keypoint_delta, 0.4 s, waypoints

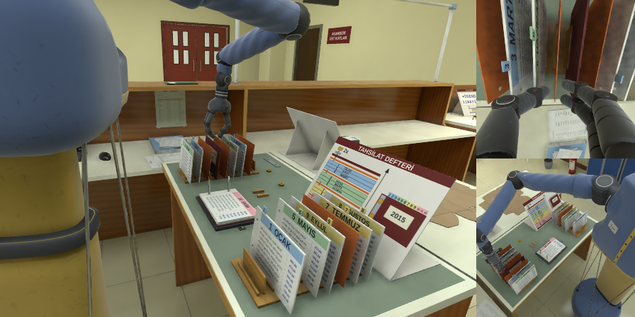R -98 364 1410, -12 99 -6, -92 -14 -38, 19, tips 0 -22 177, 15 20 178, -15 20 178. Base. Camera 1333, 1 33 94, 100 -3 0

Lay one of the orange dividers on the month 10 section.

R499502499496500500505502504t500503500i500497500m500497500 B500500500
